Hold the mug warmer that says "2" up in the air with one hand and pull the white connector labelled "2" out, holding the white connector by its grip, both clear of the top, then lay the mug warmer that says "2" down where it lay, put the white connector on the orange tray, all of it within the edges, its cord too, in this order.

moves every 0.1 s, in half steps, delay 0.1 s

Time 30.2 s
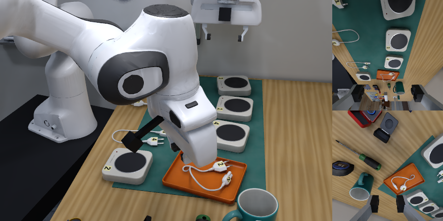C532 R503615396507600504453500588029e398521346 L537602510493596471598500478080e431507511

hold
hold
hold
hold
hold
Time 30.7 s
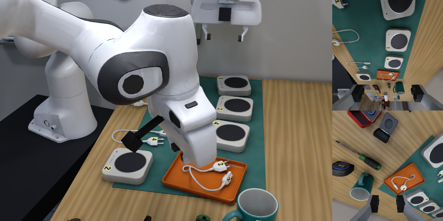C532 R503615396507600504454500589029e398521346 L537602510493596471598500478080e431507511

hold
hold
hold
hold
hold
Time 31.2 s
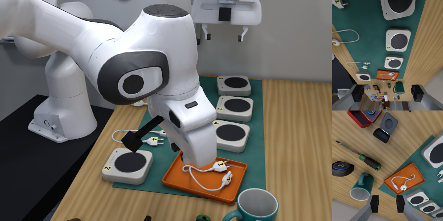C532 R503615396507600504454500589029e398521346 L537602510493596471598500478080e431507511

done
